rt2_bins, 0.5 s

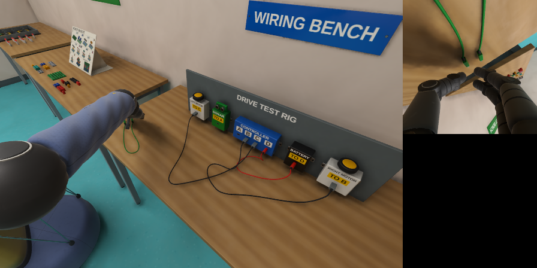R 705 -124 58, 16 75 -65, -78 49 37, 15, tips 0 -19 177, 15 18 178, -15 18 178. Base. Camera 501 -992 648, 45 58 -67, 78 -62 -1

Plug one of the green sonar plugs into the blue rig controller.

0 130 128 104 127 127 128 230 128 128 128 128 128 128 128 128 128 128 128 128
